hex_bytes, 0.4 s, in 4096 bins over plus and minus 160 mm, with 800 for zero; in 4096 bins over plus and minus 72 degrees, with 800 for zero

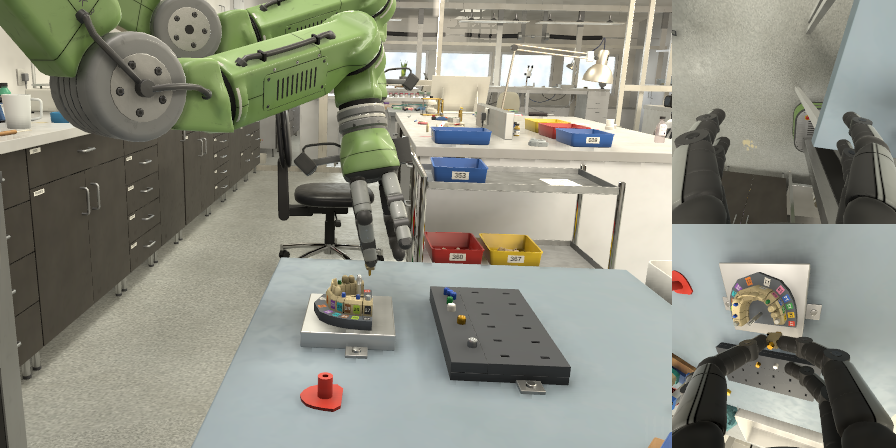R 63 217 756, 18 95 -25, 2 25 97, 9, tips 18 -24 147, 18 1 141, -18 8 146, -18 -99 132. L 49 141 1097, 0 100 0, 9 0 -100, 126, tips 18 74 147, 18 -74 147, -18 -74 147, -18 74 147. Base. Camera 298, 1 24 97, 100 -2 0

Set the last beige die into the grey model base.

8088118467FE808827FFF800800800800800800800800800800800800800800800800800800000800800800800800800800800800800800800800800800
